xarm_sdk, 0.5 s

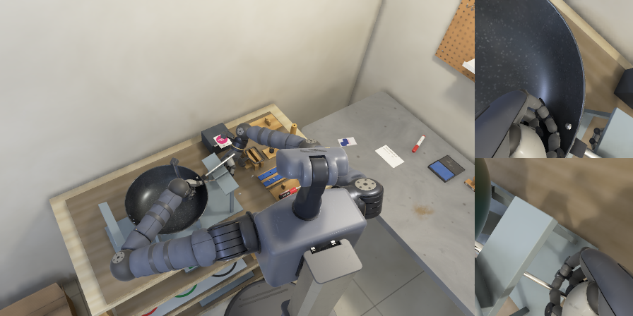R 508 82 97, -85 24 -47, 52 54 -66, 0, tips 17 41 105, 19 55 107, 7 45 63, -11 43 56, -22 42 51. L 477 209 166, 27 -81 -52, -41 -59 70, 0, tips 18 -36 105, 20 -54 107, 7 -44 66, -10 -41 59, -21 -41 53. Base. Camera -417 386 1478, 58 -22 -78, -33 -94 2
right.set_servo_cartesian([507.8, 81.7, 97.0, -125.0, -35.7, 96.6])
right.set_gripper_position(0)
right.move_thumb(17.3, 41.4, 105.2)
right.move_index(18.7, 55.5, 107.0)
right.move_middle(6.9, 44.9, 62.9)
right.move_ring(-10.5, 43.2, 56.3)
right.move_little(-22.1, 42.0, 51.2)
left.set_servo_cartesian([476.7, 208.8, 166.1, 126.5, -29.5, -1.4])
left.set_gripper_position(0)
left.move_thumb(18.0, -36.1, 105.2)
left.move_index(19.5, -54.2, 107.2)
left.move_middle(6.7, -43.9, 66.1)
left.move_ring(-10.0, -41.2, 59.2)
left.move_little(-21.4, -40.6, 53.4)
base.move(0.0, 0.0, 0.0)

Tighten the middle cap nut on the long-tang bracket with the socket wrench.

right.set_servo_cartesian([506.1, 82.2, 98.6, -118.5, -34.9, 95.6])
right.move_thumb(22.1, 63.4, 90.3)
right.move_index(27.7, 25.6, 73.3)
right.move_ring(-9.9, 42.5, 55.8)
right.move_little(-21.7, 42.1, 51.2)
left.set_servo_cartesian([476.5, 207.7, 165.9, 127.6, -32.4, -3.5])
left.move_thumb(18.1, -37.8, 104.1)
left.move_index(19.9, -51.4, 105.9)
left.move_middle(6.7, -43.9, 66.0)
left.move_ring(-10.1, -41.5, 59.1)
left.move_little(-21.0, -40.6, 53.3)
base.move(0.0, -0.1, 0.0)
